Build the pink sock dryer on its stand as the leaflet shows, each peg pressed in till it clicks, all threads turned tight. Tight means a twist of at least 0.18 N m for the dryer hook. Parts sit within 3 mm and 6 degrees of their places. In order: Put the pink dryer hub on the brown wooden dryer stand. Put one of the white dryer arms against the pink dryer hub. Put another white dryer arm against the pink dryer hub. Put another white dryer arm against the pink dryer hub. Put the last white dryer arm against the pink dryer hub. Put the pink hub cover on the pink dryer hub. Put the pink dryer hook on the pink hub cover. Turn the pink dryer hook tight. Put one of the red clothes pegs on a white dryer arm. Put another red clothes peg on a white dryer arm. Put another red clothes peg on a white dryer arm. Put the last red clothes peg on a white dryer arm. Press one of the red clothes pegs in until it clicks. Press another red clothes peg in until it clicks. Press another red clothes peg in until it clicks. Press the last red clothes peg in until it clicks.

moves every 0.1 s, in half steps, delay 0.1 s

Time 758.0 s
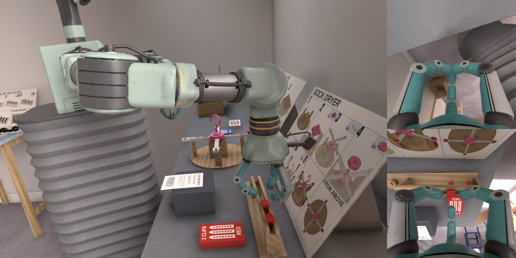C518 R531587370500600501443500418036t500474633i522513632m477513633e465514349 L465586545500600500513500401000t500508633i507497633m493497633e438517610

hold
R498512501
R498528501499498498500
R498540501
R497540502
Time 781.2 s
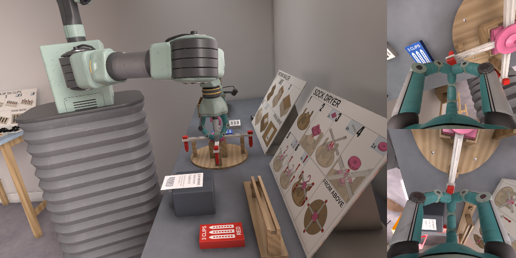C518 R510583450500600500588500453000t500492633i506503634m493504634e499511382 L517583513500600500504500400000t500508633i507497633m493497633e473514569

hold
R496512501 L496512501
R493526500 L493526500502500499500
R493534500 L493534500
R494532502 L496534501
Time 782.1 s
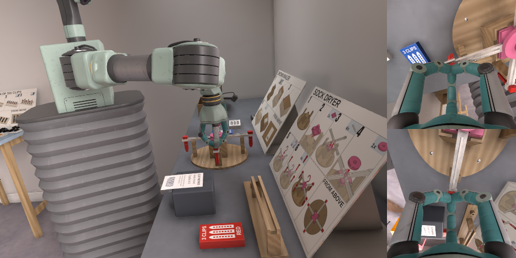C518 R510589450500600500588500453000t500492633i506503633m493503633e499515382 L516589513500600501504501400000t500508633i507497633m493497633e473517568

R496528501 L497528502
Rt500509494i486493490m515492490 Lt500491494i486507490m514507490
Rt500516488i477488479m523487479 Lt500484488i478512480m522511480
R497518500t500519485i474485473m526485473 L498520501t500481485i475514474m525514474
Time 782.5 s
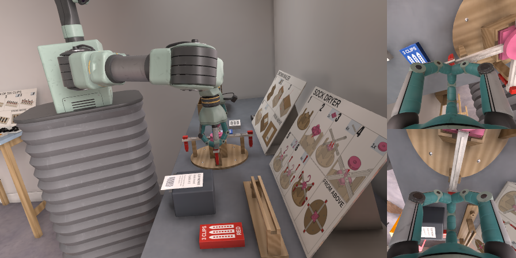C518 R510590450501600501588499453000t500493631i506503631m494503631e499516383 L516590513501600500504500400000t500507631i506497631m494497631e473518568

R497500500m525486474 L497502502t500481485m525514474
R497480500 L497480502e500498503
R497462500498500501500 L496462501e501484502
R496448501m525486473 L496448501i475514474
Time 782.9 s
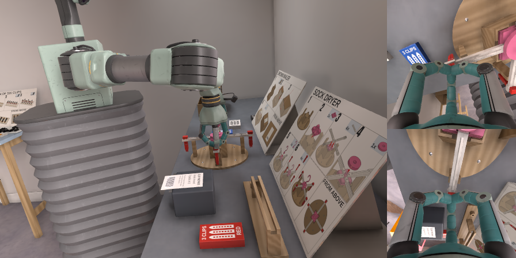C518 R510589450500600500588500453000t500494631i505502632m495503632e499516383 L516589513500600501503501400000t500506631i506497631m495497631e473518568

R493452500t500519484i474486472 L493452500i475514473
R491468501
L494486502
hold
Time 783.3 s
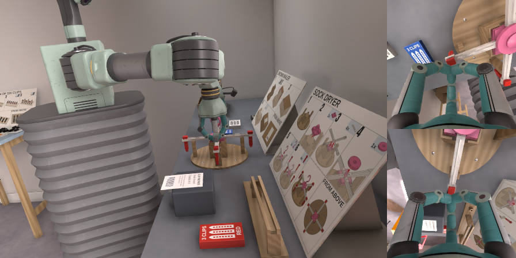C518 R509583450500600500588500453000t500494632i505502632m495502632e499512382 L516583513500600501504501400000t500506631i505497632m495497632e473515569

Rt500517485i476487474m524487475
Rt500513489i480490481m520490481 Lt500485487i479512478m522512478
Rt500509492i484492486m515493486 L494498499t500488491i483509484m517509484
Rt500505495i489496491m510495491 L477494485t500492494i487506490m513506490
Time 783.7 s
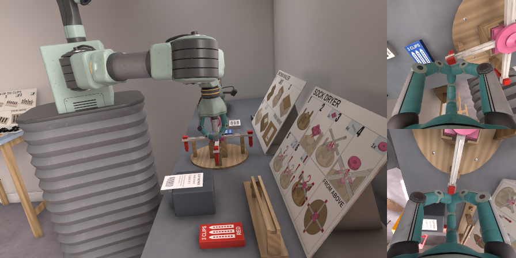C518 R510583450500600500588500453000t500494632i505502632m495502632e499512382 L516583513500600501504501400000t500506631i505497632m495497632e473514569

R500494503t500501498i495499496m505498496 L455492468t500497497i493503495m507503495
R515484514t500499499i498500498m502500498 L425488443t500501500i498500499m502500499
R532470529 L403486424i498500498
R557456550m502499498 L385486410t500500499
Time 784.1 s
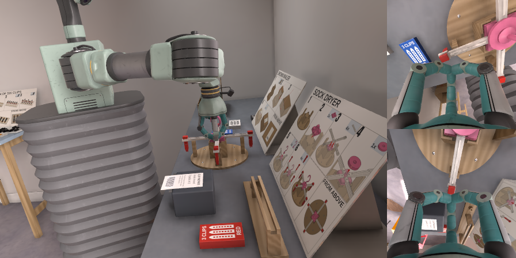C518 R510582451500600500588500453000t500492632i506503633m494503632e499511382 L511582509500600501504501400000t500507632i506496633m494496632e473514568

R576450566 L380488406
R585456575t500501500 L383492411498500501500
R581466573 L396498422i497501498m502501498
R568480562 L417506438e512530455
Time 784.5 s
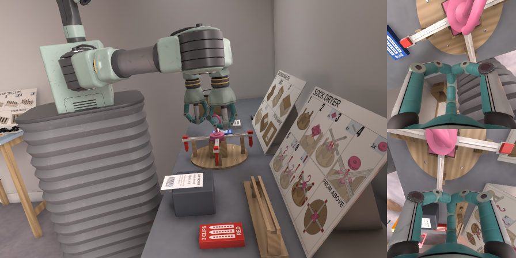C518 R521576459500600500588500453000t500491631i506503632m493503632e504507392 L494581495501600501503501400000t500508632i507496633m494496632e476514562

R560488553t500502499 L439514455e509528464
R561496552t500502499 L462512473e505522479
R568502558 Le502516489
R568508558 Lt500498499
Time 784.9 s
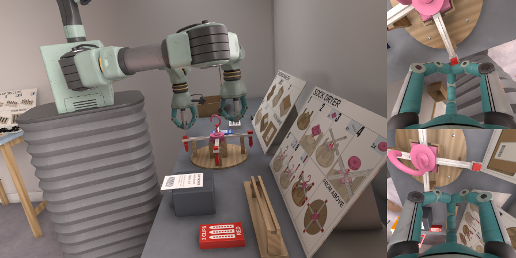C518 R531574468500600500588500453000t500491632i506503632m493503632e508506403 L483582487500600500504500400000t500508632i507496633m494496632e477518556

R560514553i498499498
R544520542 L498498501
R534526530 Lt500498500
R522534521t500502499i497499498
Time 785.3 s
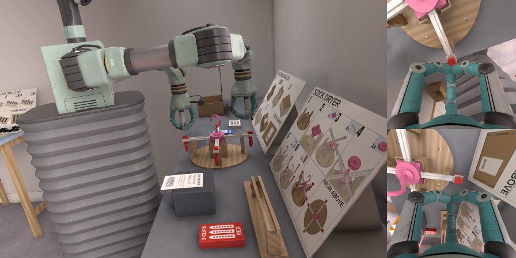C518 R541576476500600500588500453000t500491632i507503632m493503632e511507414 L482583486500600500503500400000t500508632i507496633m494496632e478519556

R515540514
R507532510
Rt500503499 Lm503501498
hold
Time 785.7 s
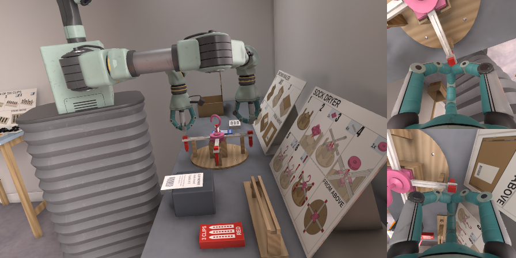C518 R545582479500600500588500453000t500491632i507503632m493503632e511511418 L482583486500600500503500400000t500507632i507495633m494495632e478519555

hold
hold
R497510500 L496512501
R496524498 L494526502
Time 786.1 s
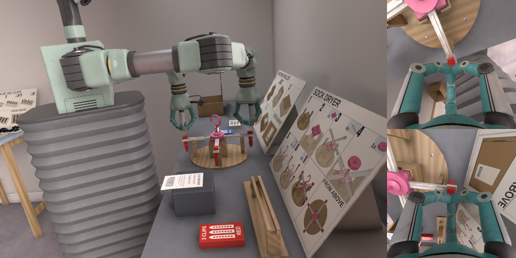C518 R545583479500600500588500453000t500492632i507504633m493504632e511512418 L482583486500600500503500400000t500507632i507495633m494495632e478519555

R496532498 L493534500
R496532498 L494534502
R497528500t500503499 L496530501t500498499
R496524501 L496526501
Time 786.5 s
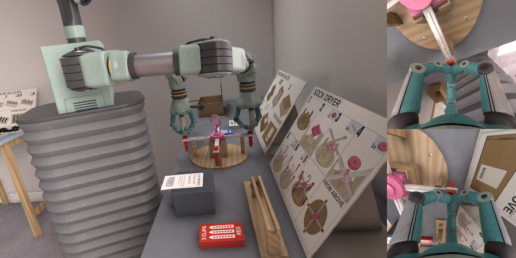C518 R545588479500600500588500453000t500492632i507504633m493504632e511514418 L482588486500600500503500400000t500507632i507495633m494495632e477522555

R497524502 L496524501
R496524501t500506497i492496495m507495495 L496526501
R496524501t500513491i483490485m517489485 L497526502500500500500t500492495i487507491m512507491
R497522500500498503500t500519485i476485474m524485475 Lt500485489i479512481m521512481
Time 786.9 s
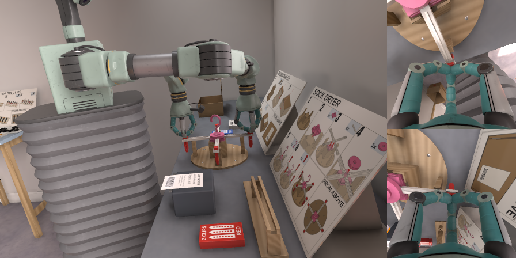C518 R545590479501600500588499453000t500493631i506505632m494505632e511516419 L482590486501600500504500400000t500506631i507495631m494495631e477524555

Rt500519485i475484473m525484474 L498522501t500482486i475515475m525515475
R494516499i475485474 L498518501
R494498499 L497500502m524515476
R494478499t500517485i475485474 L497480502
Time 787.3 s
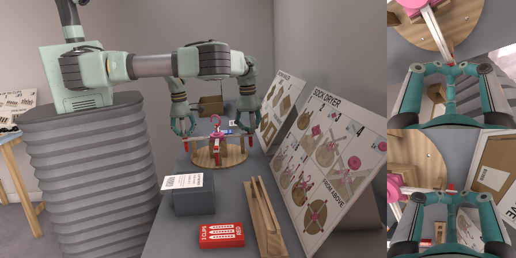C518 R545590479501600501589500454000t500495631i505504631m494504631e511516419 L482590486501600500504500400000t500505630i506496630m495495630e477524555

R494460499 L497462502i475515475m525516475
R494446499i474485473m525485474 L496448501t500482485i475515474
R494452502t500518484m525485473 L494454499m525515473
R493468500i474485472 L493470500
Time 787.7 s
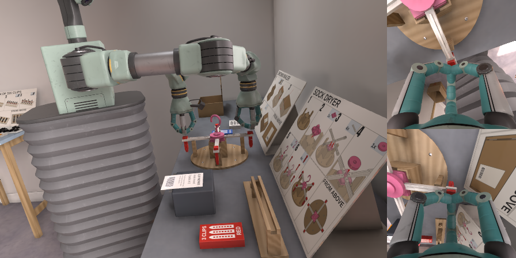C518 R545585479500600500589500454000t500494632i505503632m495503632e511513418 L482585486500600500504500400000t500506632i506497632m495497632e477521555

Lt500481483i475514472
hold
hold
Rt500517485i476487474m524487475 Lt500485487i478512478m521512478
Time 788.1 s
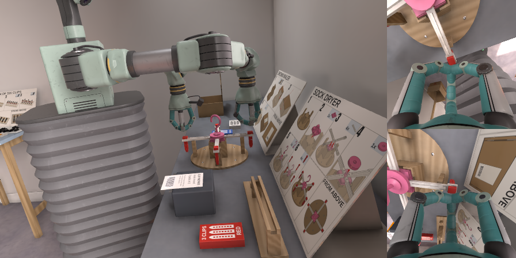C518 R545583479500600500589500454000t500494632i505503632m495503632e511511418 L481583486500600500504500400000t500506632i506497632m495497632e478519555

Rt500513488i480489480m520489481 L498498501500502500500t500487489i481510481m519510481
Rt500509492i484492486m515492487 L498502504500512500500t500495493i489505488m511505488
Rt500505495i489495491m510496492 L499506506500522500500t500510499i505496497m494496497
Rt500500498i495499496m505499497 L499508506500528500500t500521502i517489500m482489500
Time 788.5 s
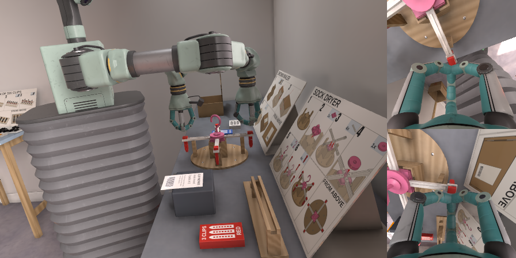C518 R545583479500600500589500454000t500493632i505502633m495503632e511511418 L482583486500600500501500400000t500507631i506497631m495497631e478518555

Rt500499499i498501498m502501498 L499508506500528500500t500521503i518489502m481488503
L501506504t500513502i514492503m486491503
Ri497500498 L500502503t500504500i506497501m494497501
L498500501500504500500
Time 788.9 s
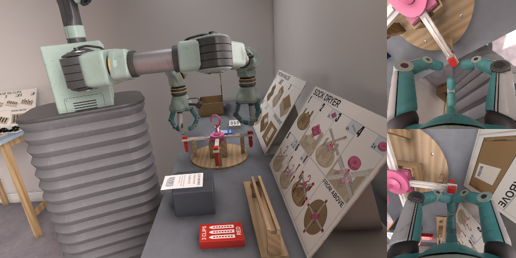C518 R545583479500600500589500454000t500491632i506504633m494504632e511511418 L482585487500600500487500401038t500527633i523486632m477486633e478518556

hold
Lt500499500m500501500
Ri497499498 L497498502i499500500
hold
Rt500501499 Lt500499500i499501500m501501500
Rt500502499
L497498502
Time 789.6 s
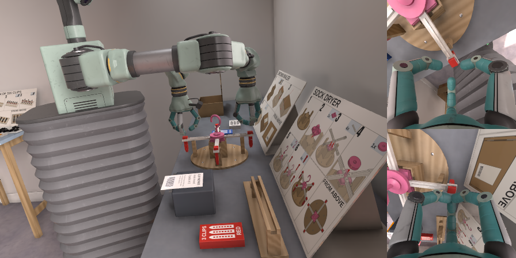C518 R545583479500600500589500454000t500491632i506504632m494504632e511511418 L482585487500600500486500401037t500526633i523487632m477487632e478518556

hold
Rm502499498
hold
Ri498499498
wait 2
Rm502499499 L496510501
Rt500502500 L496524501499498498500
L496534501
Rm503499499 L496534501
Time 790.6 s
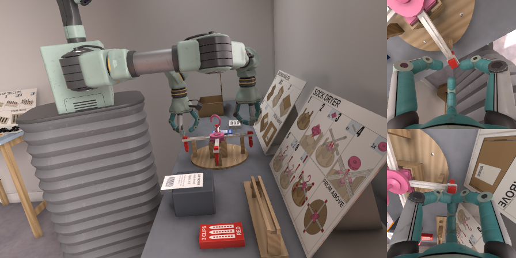C518 R545583479500600500589500454000t500492632i507504632m493504632e511511418 L482587487500600500487500401036t500526633i523487632m477487632e477519556

Rt500502499i497499498 L497524502
hold
hold
Rt500502499 Lt500496500i497502500m503502500
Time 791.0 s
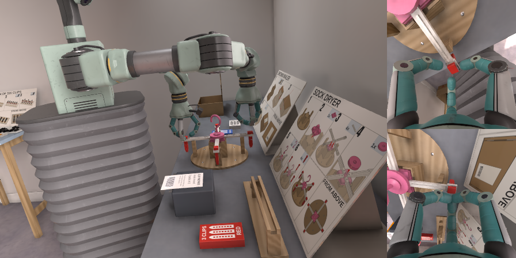C518 R545583479500600500589500454000t500493632i507504633m494505632e511511418 L482591487500600500487500401036t500526633i523487632m477487632e477522556

Li496502500m504502500
Lt500496500i496502500m504502500
Lt500497500i496502500m504502500
Lt500497500i496502500m504502500
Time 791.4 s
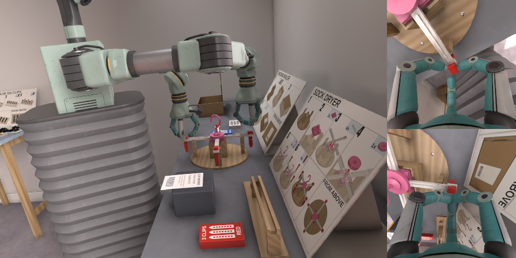C518 R545583479500600500589500454000t500493632i507505633m494505632e511511418 L482591487500600500487500401028t500522633i519489632m481489632e477522556

Lt500497500i496502500m504502500
Lt500496500i496503500m504502500
Lt500496500i496503500m504502500
Lt500501500i501500500m504503500
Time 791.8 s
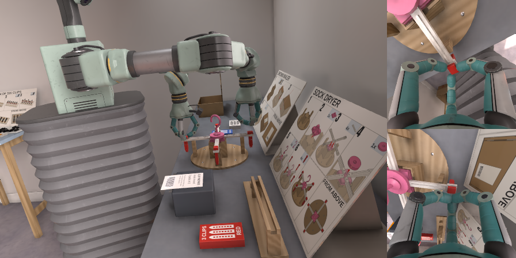C518 R545583479500600500589500454000t500493632i507505633m494505632e511511418 L482591487501600500487500401019t500518633i515491633m486491633e477522556

Lt500499499i498501499m501501499
Lt500497497i495503496m504502497
Li495503497m503501497
Lt500497498
Li497503498
Lm502502498
hold
Ri496498498
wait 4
L499496498
hold
hold
hold
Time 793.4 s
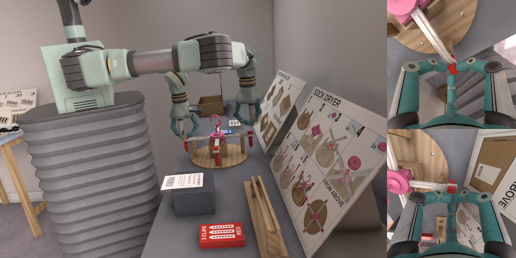C518 R545583479500600500589500454000t500493632i506504633m493505632e511511418 L482591487500600500487500401018t500518632i514491632m486492632e477522556

hold
hold
L497498500
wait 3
Lt500498499i498503498m502501499
Lt500499500i499501500m501500500
Lt500501500i501500500m499500500
Lt500502500i502499500m498499500
Lt500504500i503498500m497498500
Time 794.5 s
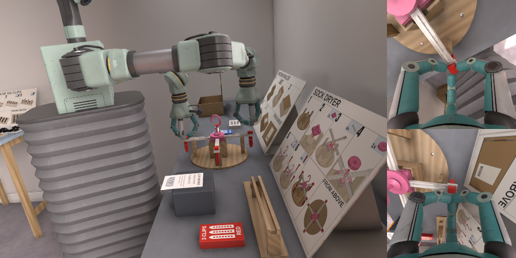C518 R545583479500600500589500454000t500493632i506504633m493505632e511511418 L482591486501600500487500401020t500519633i515491633m485492632e477522556

Lt500504500i504498500m497498500
Lt500502500m496498500
hold
Lm498499500
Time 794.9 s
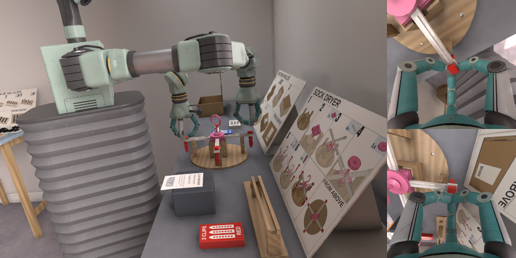C518 R545583479500600500589500454000t500493632i506504633m493505632e511511418 L482591486500600500487500401028t500523633i519489633m482490632e477522556

Ri497499498 Li501500500
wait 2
R494474487t500500501i499500499m500500499 L497486502
R489448471t500489504i511507504m489506504 L497474502
R485410447t500477506i524514506m476514507 L495454511
R479386429t500473505i527515506m474515506 L491440519t500504500i503498500m497498500
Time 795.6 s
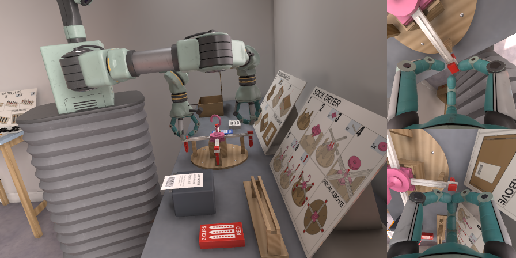C518 R545580477500600500589500454004t500490634i508506634m491506633e511509416 L482590487501600500487500401029t500523633i520489633m480489632e477521556

R476376421i519511504m481511504 L487424534t500510502i511494504m489493504e492454537
R476384421i509505501m491505501 L484414543t500513506i513493507m487492507e487452548
R478410435500500500500e483458455 L483420549t500511506i510494506e484454550
R484436450e482470457 L485428548
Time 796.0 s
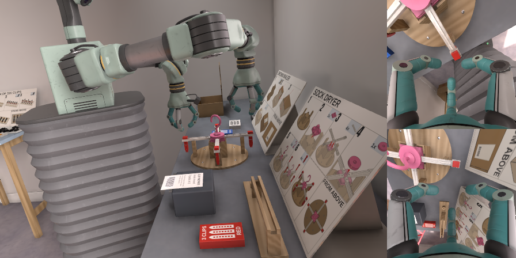C518 R542563466500600500589500454060t500464639i533520640m467520640e507499404 L481580490501600500487500401048t500532635i528484637m472484636e476515560

R489464471i500499500m500499500 L483432549
R494482485 L482432551t500501501
Rt500498501i499499500m501499500 L483442549
L485458545
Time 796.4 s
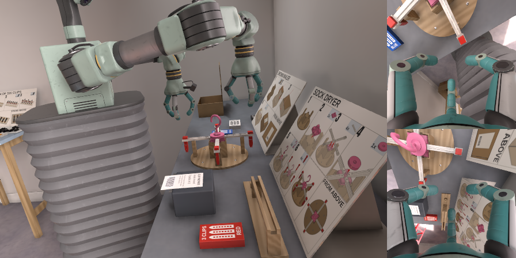C518 R540555460500600501589500454061t500464639i534520640m466520640e505495398 L478569498501600499487500401060t500538639i533481640m467481639e474507568

L489476530
hold
hold
R497498500 L497496502
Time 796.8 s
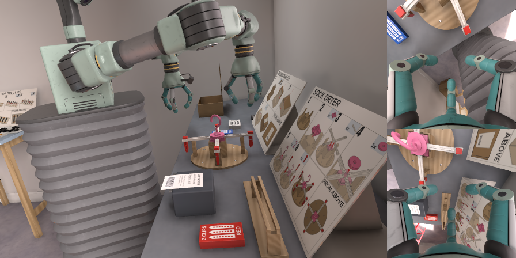C518 R540555459500600500589500454061t500462640i533519640m467519640e505495398 L477564503501600500487500401060t500538640i533481640m467481639e471503573

hold
hold
hold
hold
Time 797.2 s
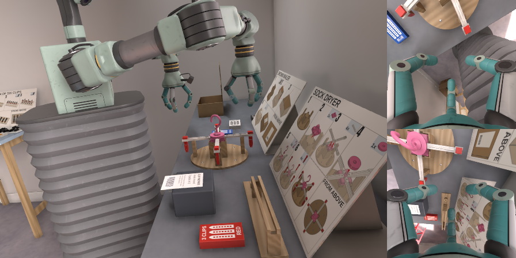C518 R540555459500600500589500454061t500462640i533519640m467519640e505495398 L477564503500600500487500401060t500538640i533481640m467481639e471503573

hold
hold
hold
hold
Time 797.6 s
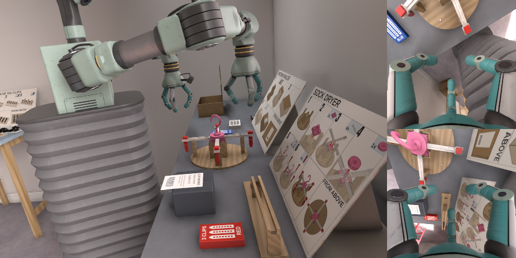C518 R540555459500600500589500454061t500462640i533519640m467519640e505495398 L477564503501600500487500401060t500538640i533481640m467481639e471503573

hold
hold
hold
hold
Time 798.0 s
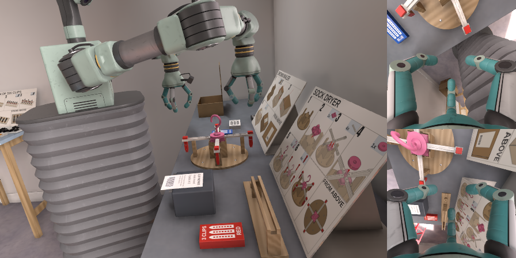C518 R540555459500600500589500454061t500462640i533519640m467519640e505495398 L477564503501600500487500401060t500538640i533481640m467481639e471503573

done
